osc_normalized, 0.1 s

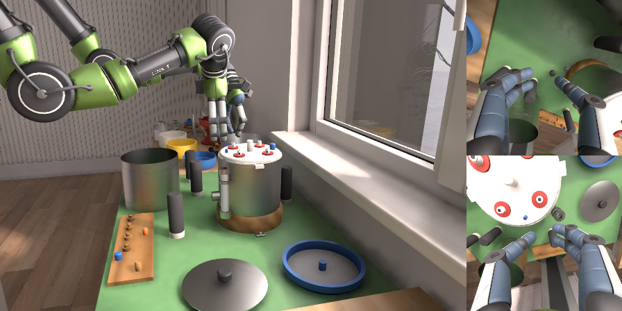R 572 -34 254, 3 -6 -100, -13 -99 5, 25, tips 0 -21 145, 12 21 147, -12 21 146. L 657 210 203, 0 0 -100, 44 -90 1, 33, tips 0 25 146, 12 -25 146, -12 -25 147. Base. Camera 450 -850 452, 18 94 -29, 98 -19 -1

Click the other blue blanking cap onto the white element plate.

[-0.131, -0.036, -0.056, 0.005, 0.006, 0.086, 0.60, 0.000, 0.000, 0.000, 0.000, 0.000, 0.000, 0.000, 0.000, 0.000, 0.000, 0.000, 0.000, 0.000, 0.000, 0.000, 0.49, 0.000, 0.000, 0.000, 0.000, 0.000, 0.000, 0.000, 0.000, 0.000, 0.000, 0.000, 0.000]
